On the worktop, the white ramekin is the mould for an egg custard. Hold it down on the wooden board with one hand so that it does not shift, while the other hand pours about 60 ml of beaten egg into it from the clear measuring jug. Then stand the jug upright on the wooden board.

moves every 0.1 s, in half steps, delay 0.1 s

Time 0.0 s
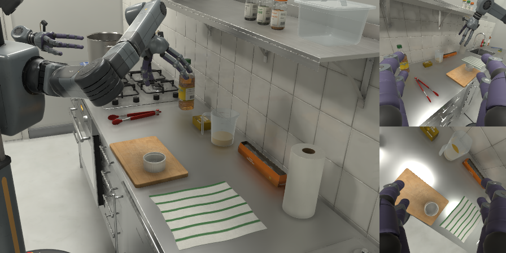C525 R483621633539590519588470463151t522413676i522587676m478587676r478413676e441590520 L366614718595507469470495405152t522588676i522412676m478412676r478588676e247677679

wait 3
R504500501500502500500
R506502501500506498500
R508502503500508498500
R510502504498508498500e503484507
R511504506498508498500e503480509
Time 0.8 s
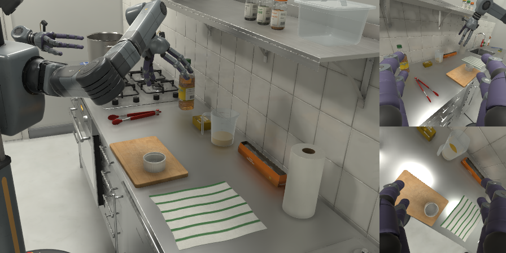C525 R485621633541590517586469459151t522413676i522587676m478587676r478413676e442590520 L366614718595507469470495405152t522588676i522412676m478412676r478588676e247677679

R511504506501510496500e503484509
R513504506501512496500e505486509
R515506507501514496500e506482513
R519508509501514494500e508480515
R518508511501516494500e510478516
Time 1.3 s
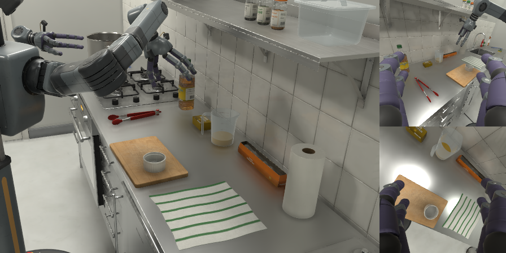C525 R489622635545588512579466450151t522413676i522587676m478587676r478413676e443585523 L366614718595507469470495405152t522588676i522412676m478412676r478588676e247678680

R520506511501516494500e511478520
R520508511503516492500e507478519
R522510514503518492500e511478522
R522512516503518492500e512476526
R523512518504518490500e512476526
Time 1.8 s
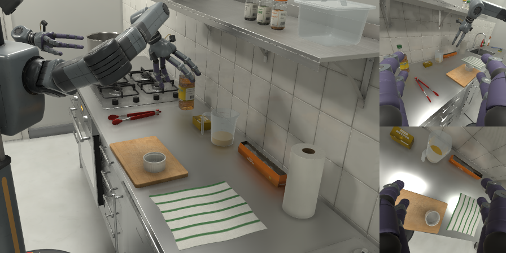C525 R495625638552585505568462437151t522413676i522587676m478587676r478413676e446579529 L366614718595507469470495405152t522588676i522412676m478412676r478588676e247677679

R523512518506518491500e512478526
R523514520506518491500e514480529
R523518520506518489500e515480531
R521520522508518489500e515482533
R520520524508516489500e515482533
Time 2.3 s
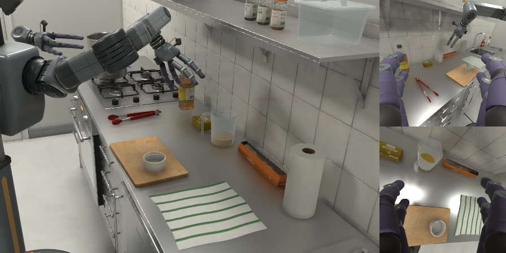C525 R502629643560580499552460424151t522413676i522587676m478587676r478413676e450573537 L366614718595507469470495405152t522588676i522412676m478412676r478588676e247677679

R520520526508516489500e516486535
R520522526510516489500e516488535
R520526526512516492500e514488535
R518528525512514492500e514490535
R518528525512514490500e516494535
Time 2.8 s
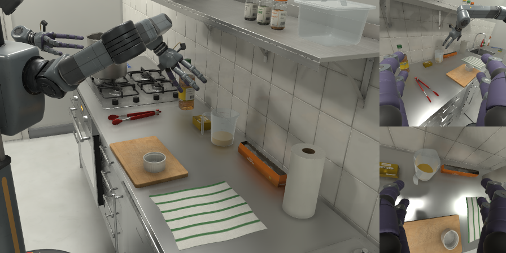C525 R508635650567575496535464414151t522413676i522587676m478587676r478413676e455569547 L366614718595507469470495405152t522588676i522412676m478412676r478588676e247677679

R516530527512512490500e516496535
R514532527512512492500e516498535
R514532525513512492500e514500535
R514532525513512492500e515502533
R510534524513510494500e515504533
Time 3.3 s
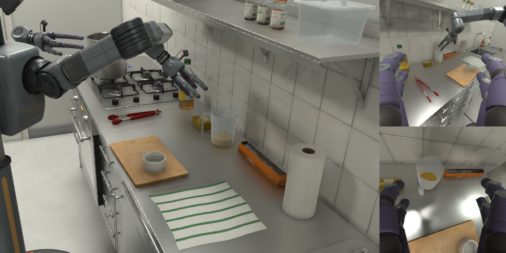C525 R513644657572569495521472406151t522413676i522587676m478587676r478413676e460568558 L366614718595507469470495405152t522588676i522412676m478412676r478588676e247677679

R509536522513508494500e515506531
R509534520513508494500e514506529
R509534520513508494500e513510531
R507534517513508496500e512510526
R505532517511508496500e512510526
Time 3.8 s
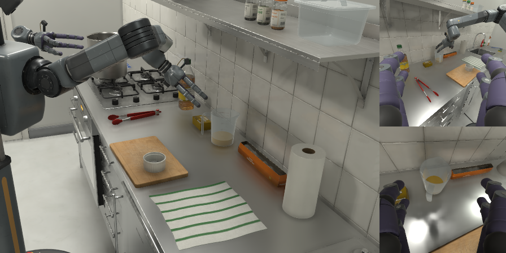C525 R515653663575566496510482402151t522413676i522587676m478587676r478413676e464570566 L366614718595507469470495405152t522588676i522412676m478412676r478588676e247677679

R504532515511506496500e511510522
R504532513511506498500e509510520
R504528513511506498500
R502526511511506498500
R503524509509504497500
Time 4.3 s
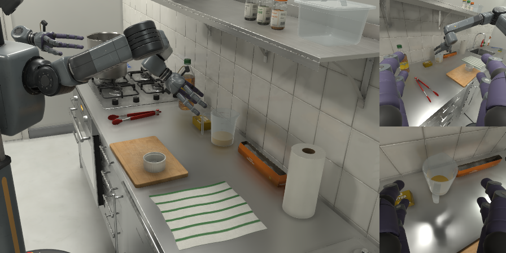C525 R517662667577564497503492400151t522413676i522587676m478587676r478413676e467572573 L366614718595507469470495405152t522588676i522412676m478412676r478588676e247677679

R503522507507504497500
R501518506506504499500
R501516506506502499500e503502509
R499512504506502499500
R500510502
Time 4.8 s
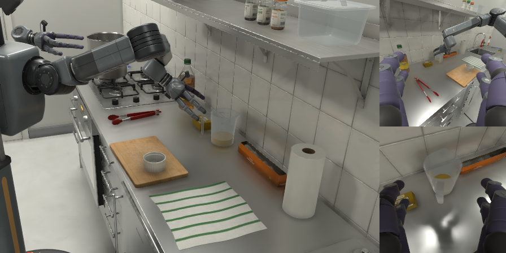C525 R517667669578563499499498400151t522413676i522587676m478587676r478413676e468575576 L366614718595507469470495405152t522588676i522412676m478412676r478588676e247677679

R500508502502500500500
hold
hold
hold
R512510500t500508500i500492500m500492500r500508500
R529522499t500512500i500488500m500488500r500512500
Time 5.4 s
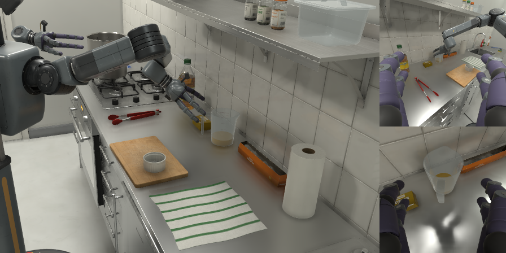C525 R517668669578563499499500400151t522413676i522587676m478587676r478413676e469575577 L366614718595507469470495405152t522588676i522412676m478412676r478588676e247677679

R547536498t500511500i500489500m500489500r500511500
R557546497t500499500i500499500m500499500r500501500
R563550496t500503501i500492502m500492502r500508502
R563548496t500499500i500498500m500498500r500502500
R557544499t500503499i500498499m500498499r500502499
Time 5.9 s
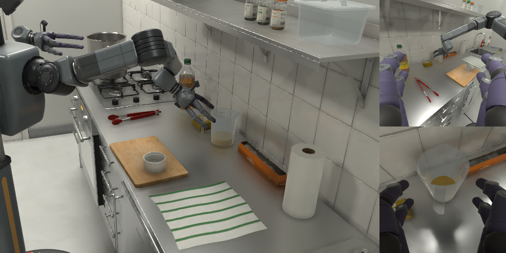C525 R530679669578563499499499400135t522422677i522576677m478576677r478424677e471581580 L366614718595507469470495405152t522588676i522412676m478412676r478588676e247677679

R549540500t500501499i500501499m500501499r500499499
R538530500t500509501i500490501m500490501r500510501
R527522498t500502500i500497500m500497500r500503500
R512510500i500502499m500502499r500498499
Rt500497499
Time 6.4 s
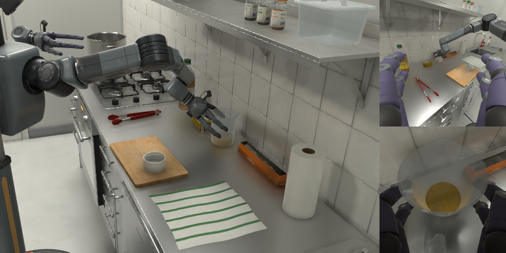C525 R543688668578563499499499400119t522430677i522567677m478567677r478433677e473585584 L366614718595507469470495405152t522588676i522412676m478412676r478588676e247677679

R500498500
Rt500504500i500496500m500496500r500504500
Rt500513500i500488500m500488500r500512500
Rt500514500i500488500m500488500r500512500
Rt500509500i500488500m500488500r500512500
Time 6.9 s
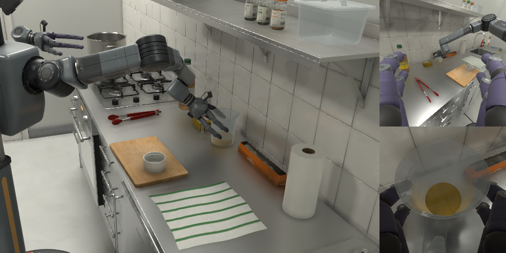C525 R543689668578563499499500400117t522432676i522568676m478568676r478432676e473586584 L366614718595507469470495405152t522588676i522412676m478412676r478588676e247677679

Rt500495500i500497500m500497500r500503500
Rt500501501i500487501m500491501r500509501
Rt500509501i500479500m500483500r500517500
Rt500513501i500476500m500480500r500521500
Rr500521499
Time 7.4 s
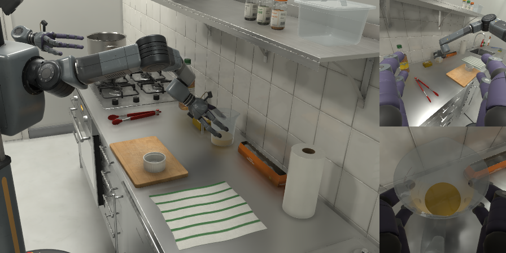C525 R543689668578563499499500400107t522435676i522561676m478557676r478441676e473586584 L366614718595507469470495405152t522588676i522412676m478412676r478588676e247677679

hold
Rm500483499
hold
hold
R498480500 L508506487t500491500i500509500m500509500r500491500
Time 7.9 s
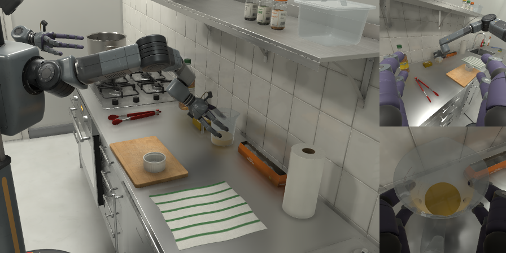C525 R543689668578563499499500400106t522436677i522561676m478556676r478441676e473586584 L366614718595507469470495405152t522588676i522412676m478412676r478588676e247677679

R498458498500502500500 L519514473502500502500t500488500i500512500m500512500r500488500
R495436493502516500500 L530520456503502505500t500489500i500511500m500511500r500489500
R488428484500530500500 L538528441503502507500t500492500i500504500m500504500r500496500
R491436482501542504500 L550538429503502507500t500496500i500504500m500504500r500496500
R493454479503550509500 L557542424505502507500t500500502i500511502m500511502r500489502
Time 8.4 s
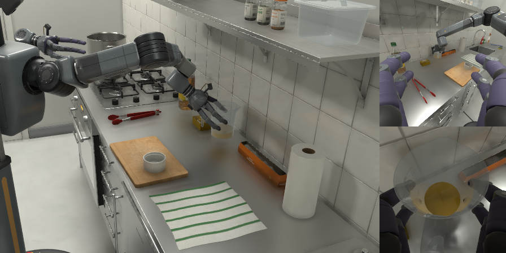C525 R542677666577563491488500401106t522436677i522561676m478556676r478441676e472582583 L372619709594511469469495405130t522574676i522425676m478425676r478575676e247679677

R494470473504554511500 L562544419505504509500t500504500i500502500m500502500r500498500
R495476469506554511500 L562546417504504511500t500499501i500505501m500505501r500495501
R492480464508554512500 L561546415505502509500t500484501i500520501m500520501r500480501
R488484460509554510500 L560544417505502509500t500497500i500502500m500502500r500498500
R487488455509556508500 L560544417505504509500t500502498i500493498m500493498r500507498e532510505
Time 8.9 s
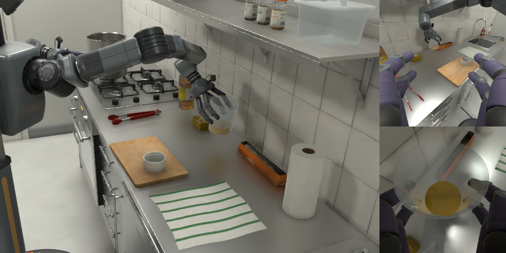C525 R540669657557572460442502419106t522436677i522561676m478556676r478441676e472580590 L389631687592519467467497406116t522570678i522435678m478435678r478565678e249681676

R487490455511556508500 L562546419505504509500e539512507
R488494451511556506500 L564548419506504511500e543510509
R486494449511556506500 L564546417506504511500e551508510
R482494450512556504500 L562546419504504511500i500499500e556510507
R478494450514556502500 L562548421504502511500e562510504
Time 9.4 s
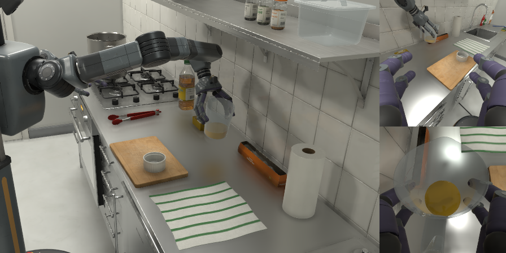C525 R535668644526580446408503460106t522436677i522561676m478556676r478441676e473584589 L407644665589529465464498407124t522572676i522429676m478429676r478571676e260684677

R476494451514556502500 L564550421506502511500e566510503
R476494451512556500500 L566548422506504511500e573510500
R476494451511556498500 L565548424506504513500e576508494
R473496453511552498500 L561546427506504511500e572506492
R479496468508536499500 L541532450505502509500
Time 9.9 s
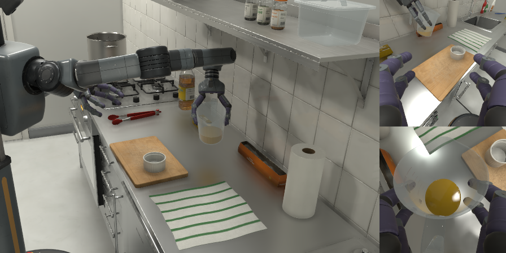C525 R528667631498587451401505513106t522436677i522561676m478556676r478441676e474593574 L425658643585540464461499408125t522572676i522428676m478428676r478572676e279687677

R488498486504518501500 L520518477
R492494497500508500500 L508508491
R492496499500506500500 L505508495500502502500
R493496495500506498500 L507506493502502502500
R495498491500508498500 L510506487
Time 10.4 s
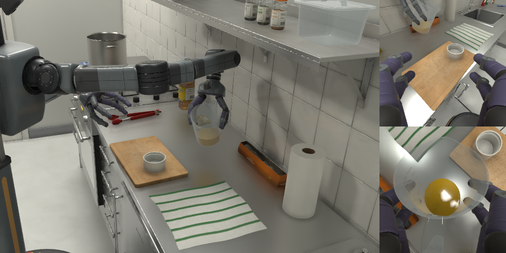C525 R524667627489589456406504533106t522436677i522561676m478556676r478441676e474601566 L431663635582544464460499408125t522572676i522428676m478428676r478572676e287687676

R495498491502508500500 L511506486
R495496493502508500500 L508506489502500502500
R495496495500508498500e497510491 L506506491
R493496495500508498500e497502491 L508506491
R493496495502506498500e498500489 L508508491500500502500
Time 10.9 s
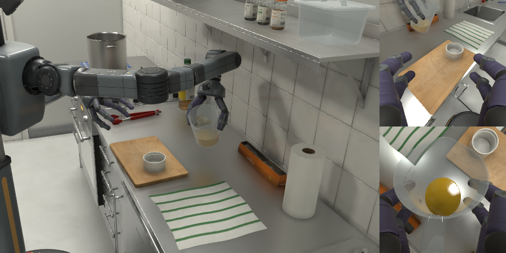C525 R523667624486590458408505540106t522436677i522561676m478556676r478441676e474606563 L434665632581546464460500409125t522572676i522428676m478428676r478572676e290688676

R492496497502506500500e497478495 L508506489
R493498495502508500500e495462495 L508506487502502502500
R495496493500508498500e493454495 L508506489
R492494488503516496500e488446488 L517514483502500502500
R483496481505526497500e479434478 L530524466503500505500
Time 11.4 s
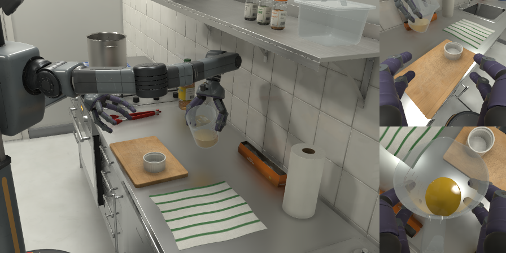C525 R522667623484590460411505546106t522436677i522561676m478556676r478441676e473600562 L437667629580547464459500409125t522572676i522428676m478428676r478572676e293687675

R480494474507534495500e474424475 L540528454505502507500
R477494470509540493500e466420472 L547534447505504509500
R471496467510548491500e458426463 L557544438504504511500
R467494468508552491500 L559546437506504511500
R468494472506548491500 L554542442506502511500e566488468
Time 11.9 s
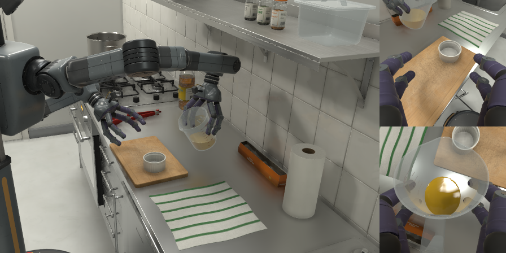C525 R516667617478594473432506573106t522436677i522561676m478556676r478441676e465580554 L449677617576554463457500410125t522572676i522428676m478428676r478572676e307686670

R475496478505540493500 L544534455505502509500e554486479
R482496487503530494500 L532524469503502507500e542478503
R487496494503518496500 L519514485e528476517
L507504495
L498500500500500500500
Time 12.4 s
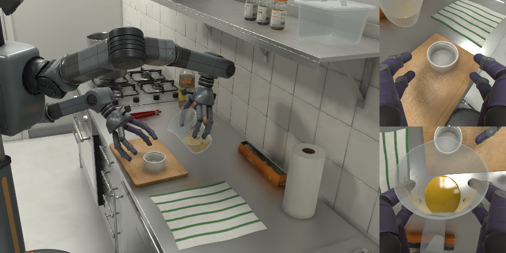C525 R510667611478596484461506592106t522436677i522561676m478556676r478441676e456572546 L460686605570561464455500411125t522572676i522428676m478428676r478572676e321681668

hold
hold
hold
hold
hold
